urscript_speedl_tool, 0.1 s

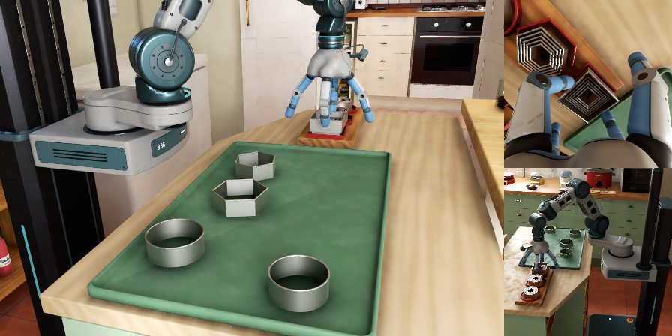R 177 312 1091, 0 100 0, -31 0 -95, 73, tips 0 -46 157, 97 0 156, 0 46 158, -97 0 155. Base. Camera 383, -1 38 93, 100 3 0

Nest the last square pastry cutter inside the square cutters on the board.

speedl(in_tool([0.001, -0.001, 0.032, 0.00, 0.00, 0.00]), a=5)
rq_move(163)
set_thumb([0.000, 0.000, 0.000])
set_index([0.000, 0.000, 0.000])
set_middle([0.000, 0.000, 0.000])
set_ring([0.000, 0.000, 0.000])
set_base([0.000, 0.000, 0.00])
